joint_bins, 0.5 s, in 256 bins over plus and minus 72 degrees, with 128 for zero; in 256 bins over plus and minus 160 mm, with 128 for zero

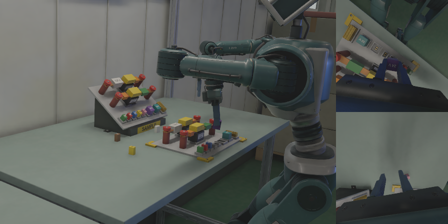R joints 111 73 -111 114 -85 86 -55, 398 -347 127, 0 -1 -100, -100 -7 0, 36. L joints 93 17 -94 121 -79 85 -67, 258 13 106, -18 4 -98, -16 98 7, 27. Torso joints 367. Base. Camera -12 1431 480, 30 -92 -24, -94 -32 7

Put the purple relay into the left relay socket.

128 128 128 128 128 128 128 83 117 108 122 108 124 125 90 0 127 128 128 128
